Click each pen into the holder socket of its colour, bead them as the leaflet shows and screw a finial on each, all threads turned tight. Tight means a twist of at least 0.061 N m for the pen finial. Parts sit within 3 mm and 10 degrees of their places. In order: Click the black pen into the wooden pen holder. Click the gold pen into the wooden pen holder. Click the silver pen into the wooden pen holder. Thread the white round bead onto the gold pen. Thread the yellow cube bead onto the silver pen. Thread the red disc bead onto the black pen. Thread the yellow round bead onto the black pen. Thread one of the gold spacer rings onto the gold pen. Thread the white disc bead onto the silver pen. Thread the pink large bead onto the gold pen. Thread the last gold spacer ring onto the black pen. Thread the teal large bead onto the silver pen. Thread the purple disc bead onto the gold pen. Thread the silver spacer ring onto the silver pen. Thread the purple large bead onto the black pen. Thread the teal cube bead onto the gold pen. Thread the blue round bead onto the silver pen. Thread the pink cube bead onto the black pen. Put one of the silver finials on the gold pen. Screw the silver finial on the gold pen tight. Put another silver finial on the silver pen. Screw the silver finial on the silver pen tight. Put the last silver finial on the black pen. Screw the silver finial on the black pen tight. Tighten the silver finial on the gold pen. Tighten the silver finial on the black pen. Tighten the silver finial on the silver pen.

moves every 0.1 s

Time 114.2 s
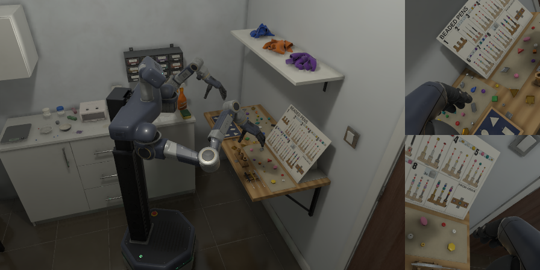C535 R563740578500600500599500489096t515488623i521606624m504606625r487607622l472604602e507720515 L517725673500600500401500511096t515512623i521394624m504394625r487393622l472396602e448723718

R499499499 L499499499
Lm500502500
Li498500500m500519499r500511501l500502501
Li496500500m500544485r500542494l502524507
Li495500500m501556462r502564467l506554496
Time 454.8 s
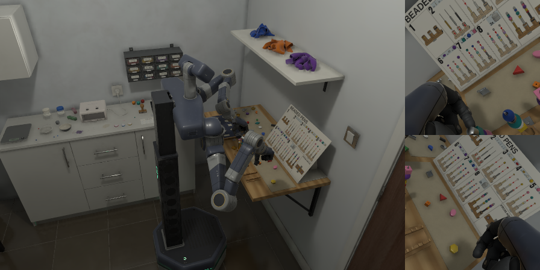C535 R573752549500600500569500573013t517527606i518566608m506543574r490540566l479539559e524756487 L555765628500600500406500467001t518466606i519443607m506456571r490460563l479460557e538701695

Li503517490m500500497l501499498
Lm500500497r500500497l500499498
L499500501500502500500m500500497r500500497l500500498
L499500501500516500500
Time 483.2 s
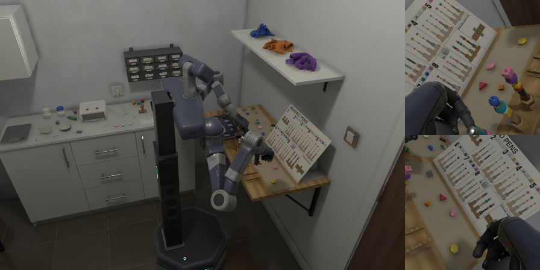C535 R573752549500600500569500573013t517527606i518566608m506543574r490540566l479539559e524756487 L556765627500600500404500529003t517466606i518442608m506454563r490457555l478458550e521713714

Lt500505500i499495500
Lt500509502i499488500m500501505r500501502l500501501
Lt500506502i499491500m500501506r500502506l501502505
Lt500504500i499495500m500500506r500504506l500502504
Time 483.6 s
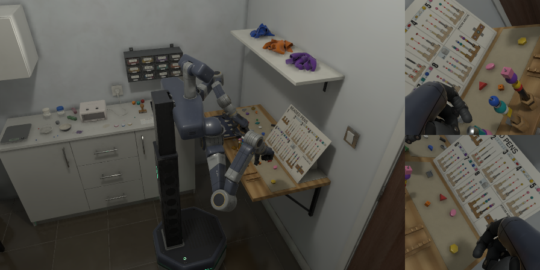C535 R573752549500600500569500573013t517527606i518566608m506543574r490540566l479539559e524756487 L556765627500600500404500529016t517475607i517431608m506455567r490458557l478459552e521713714

Lm500500506r500502506l501501506
Lm500501505r500500504
Lm500501504r500499504l501500504
Lr500500502l500500502
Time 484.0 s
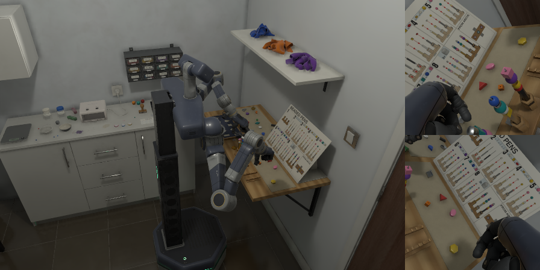C535 R573752549500600500569500573013t517527606i518566608m506543574r490540566l479539559e524756487 L556765627500600500404500529017t517476606i517431608m506456573r490460564l479461558e521713714

Lr500500502
Ll500500501
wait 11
L498500500500494500500
L498499500500487500500
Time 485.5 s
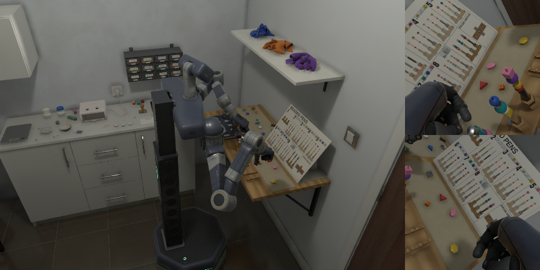C535 R573752549500600500569500573013t517527606i518566608m506543574r490540566l479539559e524756487 L556765627500600500403500525017t517476606i517431608m506456574r490460566l479461560e522712713

L499499500500484500500
L499500500500483500500
L498500501500483500500e518493482
L498499501501484500500
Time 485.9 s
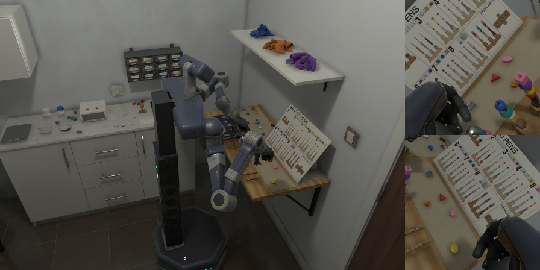C535 R573752549500600500569500573013t517527606i518566608m506543574r490540566l479539559e524756487 L556765627500600499400500500017t517476606i517431608m506456574r490460566l479461560e530710707

L498499501501484500500
L498500500500484500500
L498500500500484500500e515495482
L498500500500484500500e513488482
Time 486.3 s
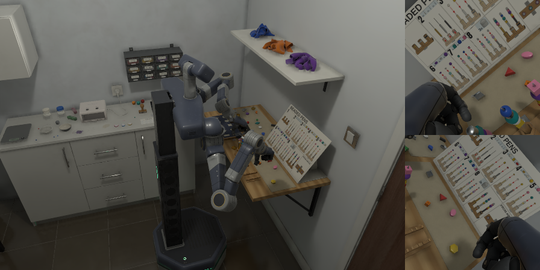C535 R573752549500600500569500573013t517527606i518566608m506543574r490540566l479539559e524756487 L555765628500600500403500476017t517476606i517431608m506456574r490460566l479461560e537709699

L498500501501485500500e510481481
L499500501501486500500e508481482
L499499500500491500500
hold
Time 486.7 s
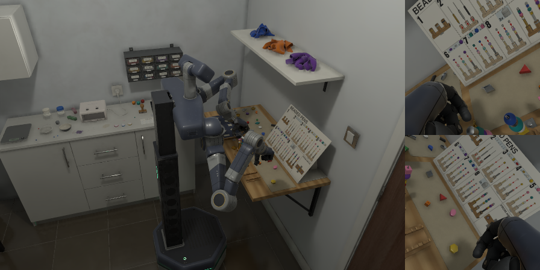C535 R573752549500600500569500573013t517527606i518566608m506543574r490540566l479539559e524756487 L555765627500600500410500457017t517476606i517431608m506456574r490460566l479461560e540702692

hold
L498500501500500500500
hold
hold
Lt501496500i501505500
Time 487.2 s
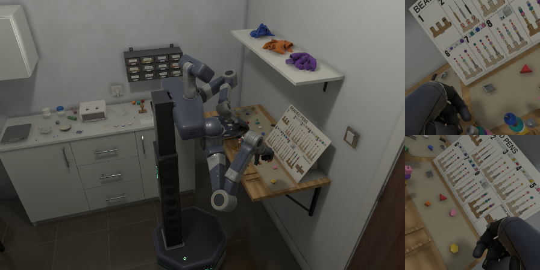C535 R573752549500600500569500573013t517527606i518566608m506543574r490540566l479539559e524756487 L555765627500600500410500457017t517476606i517431608m506456574r490460566l479461560e541702692

Lt501495500
Li501505500
Li500505500
Li500505500
